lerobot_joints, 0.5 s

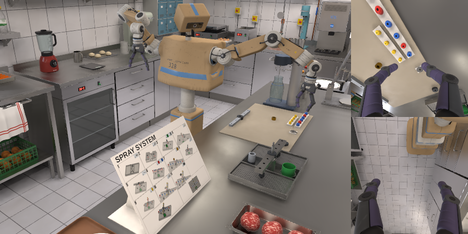R joints 149 26 -110 119 -71 49 92, 286 -192 290, 0 0 -100, 0 100 0, 126, tips 0 -74 146, 0 74 147. L joints 24 125 -99 66 -21 58 -53, -33 761 133, 9 -5 -99, 50 86 0, 52, tips 0 35 146, 0 -34 147. Torso joints 551. Base. Camera 1731 1065 774, -76 -51 -40, -56 83 1
{"right_j1.pos": 149.3, "right_j2.pos": 26.5, "right_j3.pos": -109.8, "right_j4.pos": 119.3, "right_j5.pos": -70.7, "right_j6.pos": 49.1, "right_j7.pos": 92.2, "right_grip.pos": 100, "right_thumb_x.pos": 0.0, "right_thumb_y.pos": -74.4, "right_thumb_z.pos": 146.1, "right_index_x.pos": 0.0, "right_index_y.pos": 73.6, "right_index_z.pos": 146.7, "left_j1.pos": 24.2, "left_j2.pos": 124.6, "left_j3.pos": -99.4, "left_j4.pos": 66.1, "left_j5.pos": -21.1, "left_j6.pos": 58.4, "left_j7.pos": -53.2, "left_grip.pos": 41, "left_thumb_x.pos": 0.0, "left_thumb_y.pos": 34.8, "left_thumb_z.pos": 145.8, "left_index_x.pos": 0.0, "left_index_y.pos": -33.9, "left_index_z.pos": 146.8, "t1.pos": 550.8, "forward.pos": 0.0, "left.pos": 0.0, "turn_left.pos": 0.0}

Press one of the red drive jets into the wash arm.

{"right_j1.pos": 149.3, "right_j2.pos": 26.5, "right_j3.pos": -109.8, "right_j4.pos": 119.2, "right_j5.pos": -70.7, "right_j6.pos": 49.2, "right_j7.pos": 92.1, "right_grip.pos": 100, "right_thumb_x.pos": 0.0, "right_thumb_y.pos": -74.4, "right_thumb_z.pos": 146.1, "right_index_x.pos": 0.0, "right_index_y.pos": 73.6, "right_index_z.pos": 146.8, "left_j1.pos": 24.0, "left_j2.pos": 124.6, "left_j3.pos": -99.3, "left_j4.pos": 66.2, "left_j5.pos": -21.1, "left_j6.pos": 58.3, "left_j7.pos": -53.2, "left_grip.pos": 41, "left_thumb_x.pos": 0.0, "left_thumb_y.pos": 34.6, "left_thumb_z.pos": 145.8, "left_index_x.pos": 0.0, "left_index_y.pos": -34.5, "left_index_z.pos": 146.8, "t1.pos": 550.8, "forward.pos": -36.1, "left.pos": 0.0, "turn_left.pos": 0.0}
